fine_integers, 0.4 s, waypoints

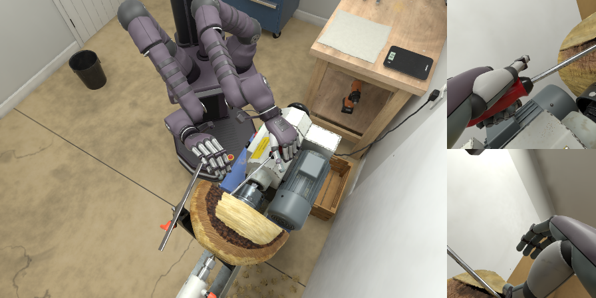R 767 -93 1291, 92 27 -28, 23 22 95, 58, tips 15 5 140, 21 79 140, 4 78 140, -12 79 136, -27 82 120. L 729 105 1188, 37 2 -93, -84 -42 -35, 0, tips 72 -109 88, 21 -37 85, 5 -35 79, -11 -35 75, -28 -41 77. Camera 1102 -147 2053, -47 9 -88, 24 97 -3
76684,-9264,129054,10937,17108,11480,5805,1484,533,13979,2079,7862,14026,374,7813,14034,-1242,7906,13619,-2750,8169,12034,72936,10520,118792,-24307,15507,-4500,0,7203,-10949,8774,2076,-3738,8452,504,-3528,7902,-1093,-3503,7537,-2792,-4064,7743

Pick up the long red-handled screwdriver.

77157,-11176,130219,10819,16682,11008,5824,1499,488,13898,2076,7868,14022,377,7820,14029,-1238,7959,13622,-2745,8155,12016,72888,10704,118728,-24298,15504,-4138,0,7092,-10960,8848,2079,-3675,8087,504,-3493,7357,-1094,-3517,7253,-2792,-3964,7543
